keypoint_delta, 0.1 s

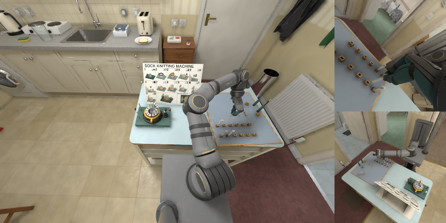R 387 539 373, 0 100 0, 8 0 -100, 0, tips 13 33 105, 15 43 106, 6 37 57. Base. Camera 697, 0 81 58, 100 0 0

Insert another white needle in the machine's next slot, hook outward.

R463465508495501501504500494t501510496i501491497m500500497 B500500500
